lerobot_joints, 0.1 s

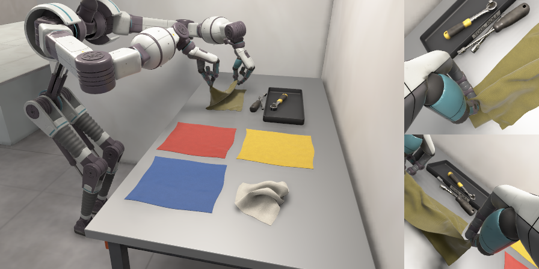R joints 110 43 -79 120 45 -79 67, 728 -45 991, 13 3 -99, 97 18 13, 0, tips 12 56 149, 27 61 153, 9 56 79. L joints 106 44 -73 89 71 -82 32, 816 219 924, -33 6 -94, -93 17 34, 0, tips 23 -49 152, 26 -68 153, 9 -56 78. Torso joints 402. Base. Camera 1040 -1446 1435, -22 87 -44, 97 24 0
{"right_j1.pos": 109.8, "right_j2.pos": 42.6, "right_j3.pos": -79.0, "right_j4.pos": 119.7, "right_j5.pos": 45.0, "right_j6.pos": -78.5, "right_j7.pos": 67.1, "right_grip.pos": 0, "right_thumb_x.pos": 12.1, "right_thumb_y.pos": 56.3, "right_thumb_z.pos": 149.4, "right_index_x.pos": 26.5, "right_index_y.pos": 61.2, "right_index_z.pos": 152.9, "right_middle_x.pos": 8.9, "right_middle_y.pos": 55.8, "right_middle_z.pos": 78.6, "left_j1.pos": 106.0, "left_j2.pos": 43.8, "left_j3.pos": -72.9, "left_j4.pos": 88.6, "left_j5.pos": 70.7, "left_j6.pos": -82.3, "left_j7.pos": 32.5, "left_grip.pos": 0, "left_thumb_x.pos": 22.6, "left_thumb_y.pos": -49.0, "left_thumb_z.pos": 151.6, "left_index_x.pos": 26.1, "left_index_y.pos": -67.9, "left_index_z.pos": 153.1, "left_middle_x.pos": 9.0, "left_middle_y.pos": -56.0, "left_middle_z.pos": 78.4, "t1.pos": 401.9, "forward.pos": 0.0, "left.pos": 0.0, "turn_left.pos": 0.0}

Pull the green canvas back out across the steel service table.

{"right_j1.pos": 108.8, "right_j2.pos": 42.4, "right_j3.pos": -79.3, "right_j4.pos": 119.6, "right_j5.pos": 43.8, "right_j6.pos": -78.2, "right_j7.pos": 67.5, "right_grip.pos": 0, "right_thumb_x.pos": 24.6, "right_thumb_y.pos": 80.9, "right_thumb_z.pos": 138.5, "right_index_x.pos": 31.0, "right_index_y.pos": 34.6, "right_index_z.pos": 138.2, "right_middle_x.pos": 8.8, "right_middle_y.pos": 55.7, "right_middle_z.pos": 79.1, "left_j1.pos": 104.5, "left_j2.pos": 44.8, "left_j3.pos": -72.6, "left_j4.pos": 89.9, "left_j5.pos": 67.5, "left_j6.pos": -77.9, "left_j7.pos": 33.2, "left_grip.pos": 0, "left_thumb_x.pos": 24.3, "left_thumb_y.pos": -67.0, "left_thumb_z.pos": 144.5, "left_index_x.pos": 28.2, "left_index_y.pos": -51.2, "left_index_z.pos": 146.0, "left_middle_x.pos": 9.0, "left_middle_y.pos": -55.4, "left_middle_z.pos": 78.9, "t1.pos": 401.9, "forward.pos": 0.0, "left.pos": 0.0, "turn_left.pos": 0.0}
